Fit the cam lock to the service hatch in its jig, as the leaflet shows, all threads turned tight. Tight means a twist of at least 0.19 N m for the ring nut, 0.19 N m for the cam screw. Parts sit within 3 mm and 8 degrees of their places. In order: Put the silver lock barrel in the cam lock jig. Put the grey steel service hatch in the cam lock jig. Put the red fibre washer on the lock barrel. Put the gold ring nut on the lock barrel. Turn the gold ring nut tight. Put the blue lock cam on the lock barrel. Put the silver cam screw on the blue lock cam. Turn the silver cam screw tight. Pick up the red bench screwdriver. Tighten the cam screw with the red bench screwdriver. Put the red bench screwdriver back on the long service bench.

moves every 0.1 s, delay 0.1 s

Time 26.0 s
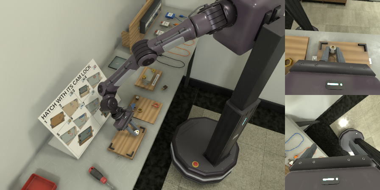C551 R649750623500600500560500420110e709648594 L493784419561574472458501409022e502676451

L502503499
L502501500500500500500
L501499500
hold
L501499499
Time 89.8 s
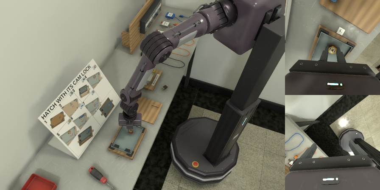C551 R649750623500600500560500420110e708648594 L485785423500600500599500488025e512644421

L501500500500553500500
L501500500500553500500
L501500500501552500500
L501500500501552500500
L501500500500553500500e500501499
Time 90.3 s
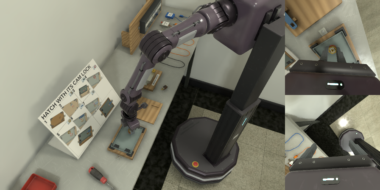C551 R649750623500600500560500420110e708648594 L485785423500600500542500409025e512644422

L501500500500553500500
L501500500501552500500
L501500500501552500500
L501500500500552500500
L501500500500553500500
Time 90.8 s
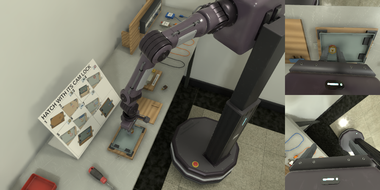C551 R649750623500600500560500420110e708648594 L485785423500600500446501416025e511644422

L501500500500553500500
L501500500500552500500
L501500500500552500500
L501500500501553500500
L501500500501553500500
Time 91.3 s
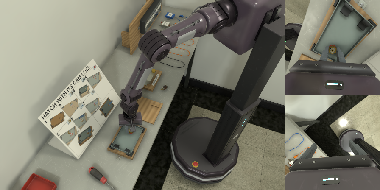C551 R649750623500600500560500420110e708648594 L485785423500600500400500501025e511643423

L501500500500548500500
L501500500500530500500
hold
hold
L501500500500500500500
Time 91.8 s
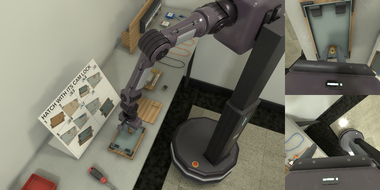C551 R649750623500600500560500420110e708648594 L485785423500600500417500555025e510643423

L501500500500500500511
hold
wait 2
L500499499500496500500
L501498499500476500500
L501498499500454500500e502500497
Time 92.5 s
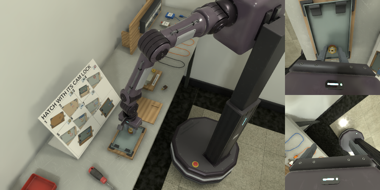C551 R649750623500600500560500420110e708648594 L485785423501600500415500553036e510644423

L501499499500445500500
L501499499500444500500
L502499498499444500500
L501500500499443500500
L501500500500443500500
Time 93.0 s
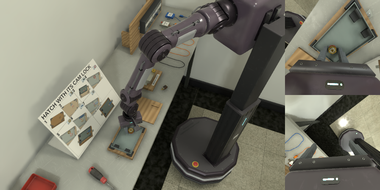C551 R649750623500600500560500420110e708648594 L485785422501600500409501458036e511643422

L501499500500443500500
L501499499500443500500
L501500499500444500500e502502496
L501499500499444500500
L500499500499443500500
